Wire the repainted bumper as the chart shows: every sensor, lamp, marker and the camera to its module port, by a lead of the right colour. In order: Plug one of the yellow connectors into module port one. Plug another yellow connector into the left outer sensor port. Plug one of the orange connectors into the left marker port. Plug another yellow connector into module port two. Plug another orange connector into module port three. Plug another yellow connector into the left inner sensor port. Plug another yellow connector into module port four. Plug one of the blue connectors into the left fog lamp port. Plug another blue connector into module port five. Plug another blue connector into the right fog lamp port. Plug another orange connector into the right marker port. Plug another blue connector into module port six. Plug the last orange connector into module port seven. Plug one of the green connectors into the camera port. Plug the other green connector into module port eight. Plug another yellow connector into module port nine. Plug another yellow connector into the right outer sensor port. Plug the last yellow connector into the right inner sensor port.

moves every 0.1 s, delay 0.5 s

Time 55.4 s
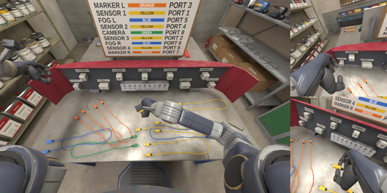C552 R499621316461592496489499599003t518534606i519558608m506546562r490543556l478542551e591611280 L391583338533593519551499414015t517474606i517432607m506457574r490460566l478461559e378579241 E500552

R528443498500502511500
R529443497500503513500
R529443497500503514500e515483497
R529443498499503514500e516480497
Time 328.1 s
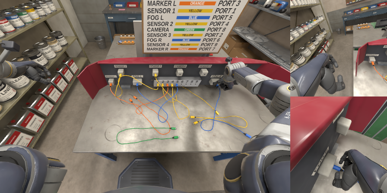C552 R637638381476590535597526499016t517525606i517569608m507543573r490541564l478540557e612561288 L390583338532593519551500414015t518474606i517431607m506456574r490459566l478460559e378583242 E500552

R450497488500494498500
R444500492500493498500
R442501493500494498500e493493509
R443500492501494498500e495505510
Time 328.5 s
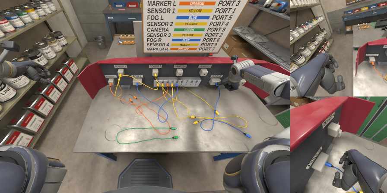C552 R634629371477591535597525501016t517526606i517569608m507544574r490541566l479540559e618552279 L390583338532593519551500414015t518474606i517431607m506456574r490459566l478460559e378583243 E500552

R443500493501493497500e494507512
R443500493501493497500
R442501493500494498500
R442501493500494498500
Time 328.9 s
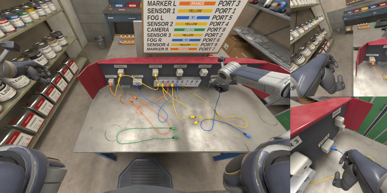C552 R613628366476591533597522509016t517526606i517569608m507544574r490540566l479539560e619544277 L390583338532593519551500414015t518474606i517431607m506456574r490459566l478460559e379583243 E500552

R443501493501493498500
R443501492501493498500
R443502492501493498500
R443504493501494498500
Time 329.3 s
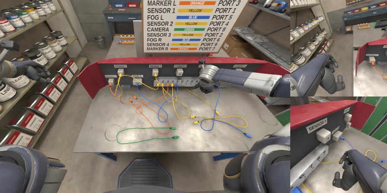C552 R587628363477592532597517519016t517526606i517569608m507544574r490540566l479539560e615545282 L390583338532593519551500414015t518474606i517431607m506456574r490459566l478460559e378583243 E500552

R444506493501494498500
R444507493501493498500
R444507493501493498500
R444507493502494498500
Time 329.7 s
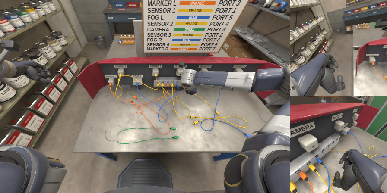C552 R562628360478592531595513529016t517526606i517569608m507544574r490540566l479539560e606545293 L390583338532593519551500414015t518474606i517431607m506456574r490459566l478460559e379583243 E500552

R444507492502494498500
R444507492502493498500
R444507492502493498500e451515511
R445507493501493498500e452516507
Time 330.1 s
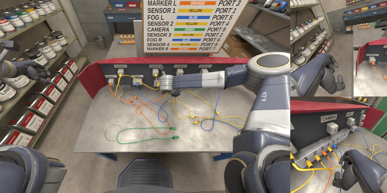C552 R537631357478593530592510538016t517526606i517569608m507544574r490540566l479539560e591548305 L390583338532593519551500414015t518474606i517431607m506456574r490459566l478460559e379583243 E500552

R445507493501494498500
R447508493502494498500
R455511493502495498500
R467514494501496499500
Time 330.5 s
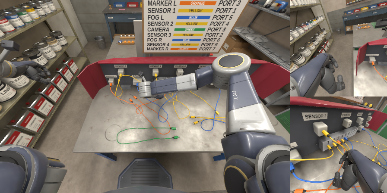C552 R512635354478593531588505547016t517526606i517569608m507544574r490540566l479539560e571553313 L390583338532593519551500414015t518474606i517431607m506456574r490459566l478460559e379583243 E500552

R481517496501497500500
R493518498
R499514500
R500508499
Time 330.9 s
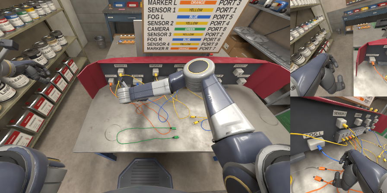C552 R489638352479593531583501555016t517526606i517569608m507544574r490540566l479539560e549559315 L390582338533593519551500414015t518474606i517431607m506456574r490459566l478460559e379582243 E500552

R501503499
hold
hold
R501499499
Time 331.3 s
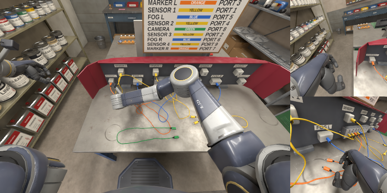C552 R481645351479593531582499558016t517526606i517569608m507544574r490540566l479539560e539564313 L390582338533593519551500414015t518474606i517431607m506456574r490459566l478460559e379582243 E500552

hold
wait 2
R501499498
hold
hold
